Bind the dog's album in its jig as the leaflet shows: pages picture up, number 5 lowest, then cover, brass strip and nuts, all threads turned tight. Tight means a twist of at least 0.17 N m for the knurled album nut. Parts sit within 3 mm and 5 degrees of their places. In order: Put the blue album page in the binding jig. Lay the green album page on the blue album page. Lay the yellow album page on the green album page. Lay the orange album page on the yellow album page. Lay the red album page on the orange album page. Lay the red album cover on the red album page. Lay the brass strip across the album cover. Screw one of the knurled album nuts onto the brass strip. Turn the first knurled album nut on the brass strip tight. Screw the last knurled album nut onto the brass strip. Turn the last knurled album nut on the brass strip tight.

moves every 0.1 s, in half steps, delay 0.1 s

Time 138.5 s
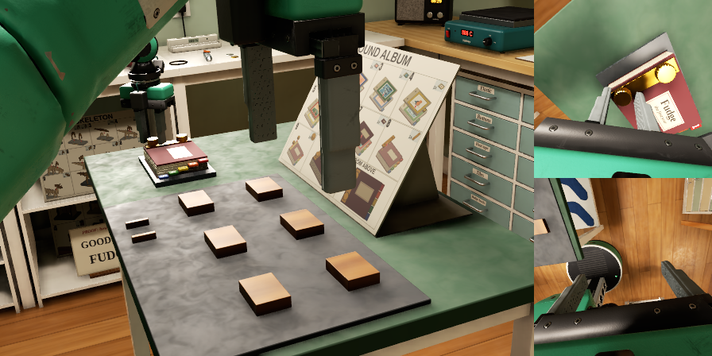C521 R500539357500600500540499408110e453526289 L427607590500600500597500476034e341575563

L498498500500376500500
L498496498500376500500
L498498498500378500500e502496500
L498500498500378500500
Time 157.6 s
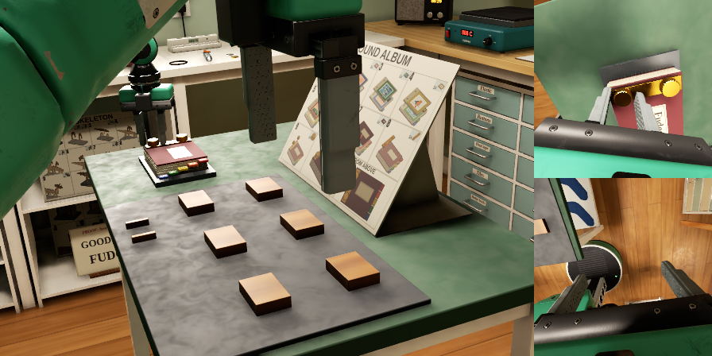C521 R500539357500600500539500408110e453526289 L426608590500600501600500507034e340576563

L498496498500376500500
L498498498500376500500
L500498498500378500500e504496500
L500498498500378498500
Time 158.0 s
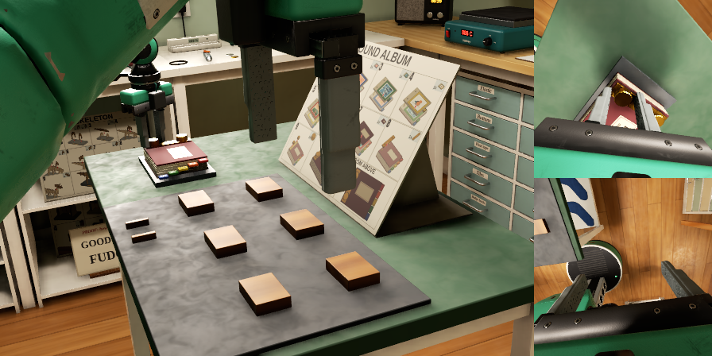C521 R500539357500600500540500408110e453526289 L426608590500600500557500582034e340575563

L498496498500376498500e498490498
L498498498500376500500
L500496500500376500500
L500498498500376500500
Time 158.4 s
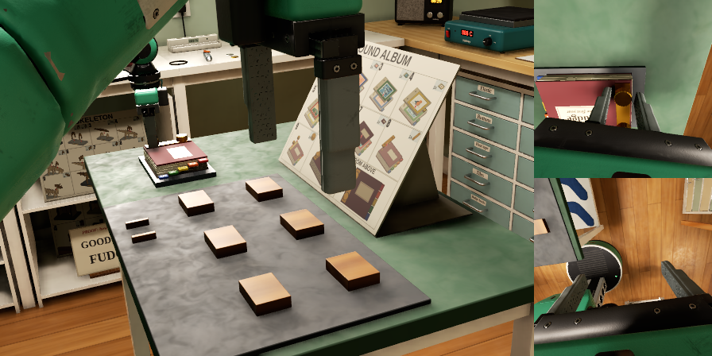C521 R500539357500600500539500408110e453526289 L427608590500600501470499596034e340574563

L498498498500378498500
L498498498500376498500e502498500
L498498498500376498500
L498496498500376500500e500490498
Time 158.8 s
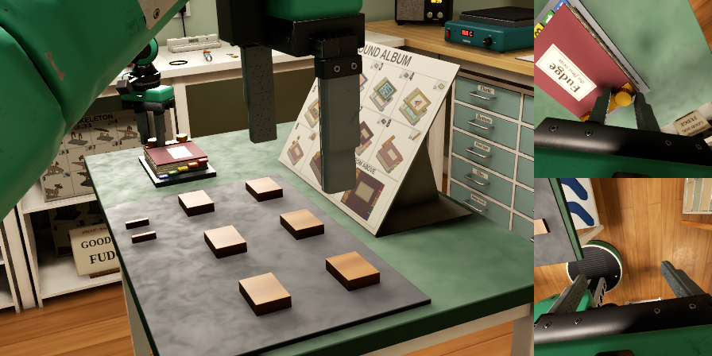C521 R500539357500600500540499408110e453526289 L427608590500600501407500536034e340574563

L498498498498376500500
L500496500500376498500
L498500498500378498500
L498498498500378498500e502496500
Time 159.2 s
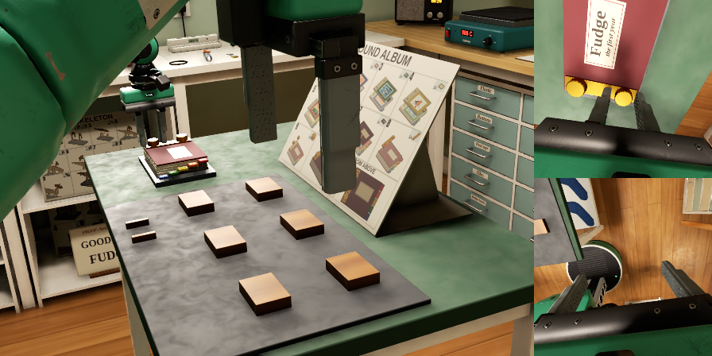C521 R500539357500600500540499408110e453526289 L427608590500600500414500449034e340574563

L498498498500386500500
L500496498500426500500
L498498498500472500500
hold
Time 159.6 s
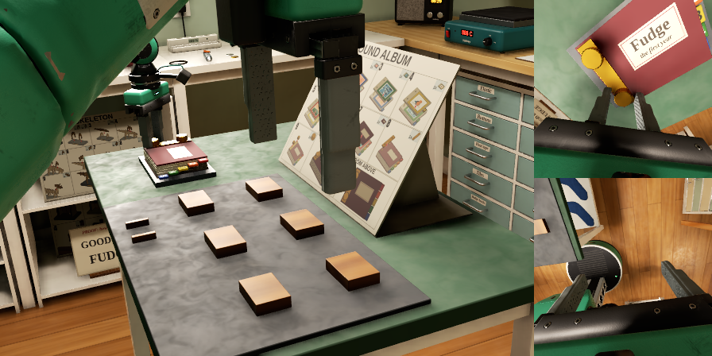C521 R500539357500600500540500408110e453526289 L427608590500600500463500407034e340574563

hold
L500498498500502500465
L500498498500512500500
L498498498500546500500
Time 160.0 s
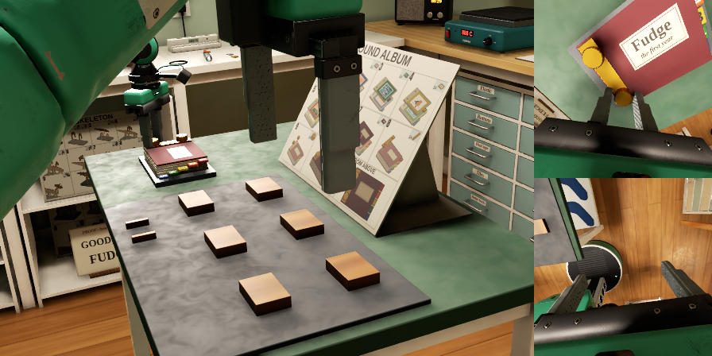C521 R500539357500600500540500408110e453526289 L427608590500600500462500408024e340574563

L498498498500584500500e502498500
L498498500500602500500
L498498500500606500500
L498498500500606500500e504498500
